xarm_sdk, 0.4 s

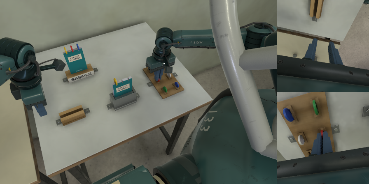R 508 -128 835, 0 2 -100, 1 100 2, 4. L 458 327 984, 1 11 -99, -100 1 -1, 30. Base. Camera 53 215 1492, 52 -28 -81, -46 -89 2
right.set_servo_cartesian([508.0, -128.2, 835.4, 179.0, -0.2, 179.2])
right.set_gripper_position(28)
left.set_servo_cartesian([457.5, 326.9, 984.4, -179.7, 6.3, -90.3])
left.set_gripper_position(229)
base.move(0.0, 0.0, 0.0)

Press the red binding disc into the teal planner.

right.set_servo_cartesian([504.7, -104.8, 907.1, 179.0, -0.1, 179.2])
right.set_gripper_position(0)
left.set_servo_cartesian([457.5, 327.0, 984.5, -179.7, 6.3, -90.3])
